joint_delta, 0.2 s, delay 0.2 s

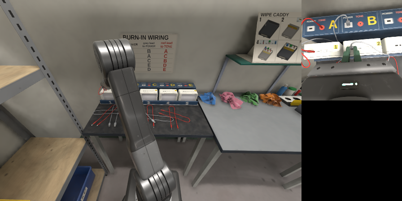R joints -34 39 80 -36 33 58, 674 264 149, 61 2 -79, 3 -100 0, 11. Torso joints 368. Base. Head 3 38. Camera -82 6 623, 79 4 -62, 5 -100 0

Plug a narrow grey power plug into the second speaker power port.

R502507517474475531490 B500500500
